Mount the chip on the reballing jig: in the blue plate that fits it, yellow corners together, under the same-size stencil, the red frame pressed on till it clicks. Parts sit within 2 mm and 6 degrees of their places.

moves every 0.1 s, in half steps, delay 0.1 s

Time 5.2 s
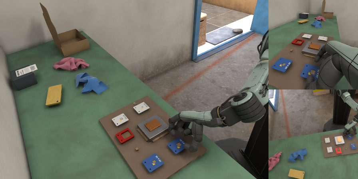C539 R526658364454584472448500586030t522522630i522590632m508553590r487548580e625604422

hold
R500500500
R496508498
R492514496
R490516494
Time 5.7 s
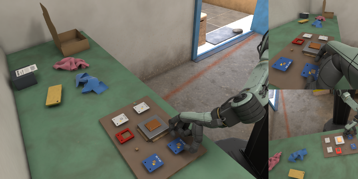C539 R525659363454584472448500585030t522522630i522590632m508553590r487548580e625604421

R492514494
R496510498
hold
hold
Rt500501498i500499498
Rt500505498i501495498
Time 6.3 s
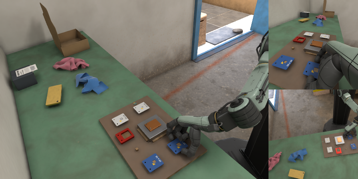C539 R524662362454584472448500585030t522522630i522590632m508553590r487548580e623605420

hold
Ri500495500
Rt500499501i500499500
Rt500501500i501497499m500500498r500501498
R500500500t500504499i501495498m500499496r500500496
Rt500505499
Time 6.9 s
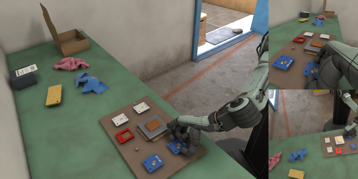C539 R524662362454584472448500585026t522524630i522587630m508553589r487548579e623605420

Rt501507497i501493498m500500496r500500496
Rm500500496r500500497
Rm500500496r500500497
Rm500500496r500501497
hold
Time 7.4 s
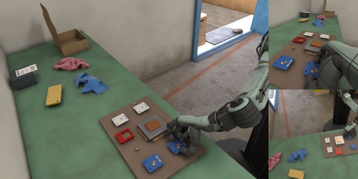C539 R524662362454584472448500585026t523525629i522587631m508552582r487548573e623605420

R500498500t499506498m500500496r500501497
R500484500
R498470502m500501497r500501497
R494466506
R488468514
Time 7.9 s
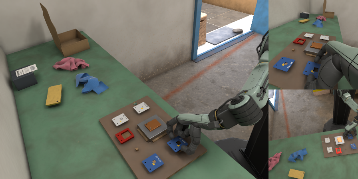C539 R524658362454584472448500585026t523525629i522587631m508552577r487550569e624605420

R478476524m500501499r499501499
R469484535
R459492547502498500500
R449498557504498502500
R445500563
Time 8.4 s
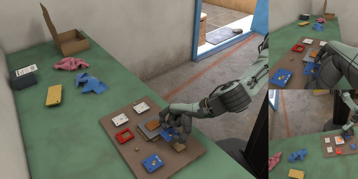C539 R516653370455585472447500585026t523525629i522587631m508554576r486551567e626604420

R445502561
R459504547
R475504530
R486502514
R496500504
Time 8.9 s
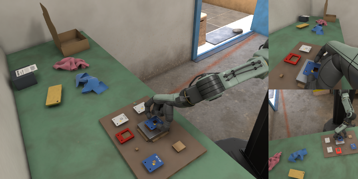C539 R504653384454585472447499585026t523525629i522587631m508554576r486551567e625605417

R500500500502500500500
R500500500502500500500
hold
R500502500500502502500
R502506500500502504500
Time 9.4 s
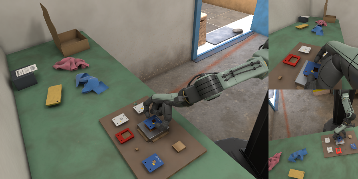C539 R504653385454585473447498585026t523525629i522587631m508554576r486551567e625605417

R502508500500502502500
R500508500
R498508500
R500508500
R500508500
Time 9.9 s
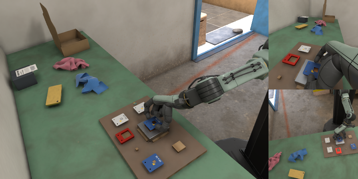C539 R504656385452584474448497585027t523525629i522587631m508554576r486551567e625605417

R500508500
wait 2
Rt500504499i501494498
Rt500501500i500498500
Rt500499500i500501500
hold
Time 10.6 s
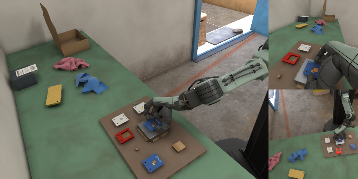C539 R504657385452584474448497586027t523525629i523587631m508554576r486551567e625605417

Rt500498500i500502500
Rt499498500i499503500m500499505r500498504
Ri499502500m500498508r500499506
Rm500498509r501499506
Rm500500507r501499507
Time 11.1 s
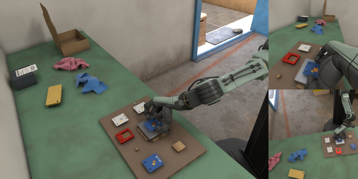C539 R504657385452584474448497586030t522522629i522590631m508552582r486550572e625605417

Rm500501505r500499506
Rm500501504
Rr500500502
hold
R500500502t500502500i500498500
R498492506t501505500i501495500
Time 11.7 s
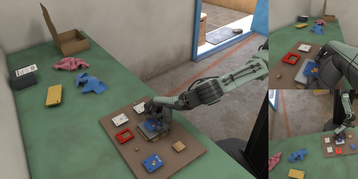C539 R504657385452584474448497586030t522522629i522590631m508553589r487549579e625605417

R496482512500496500500t501508500i501492500
R488484526504486494500t500508500i501490500
R481488542508476490500t500499499i500499500
R479492546510470488500t500501499i500497499m500500498r500500499
R479496542512468490500t500498500i500497500m500499500r500500501
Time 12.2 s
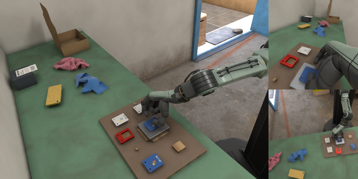C539 R501654391459587472439497580018t522529629i523581631m508553589r487549579e626605416

R479498540514466490500t500504500i501495500m500500501
R481498540514466490500t500505500
R481498540514466492500
R481498540516466492500t500504500
R481498540518464492500t500503500
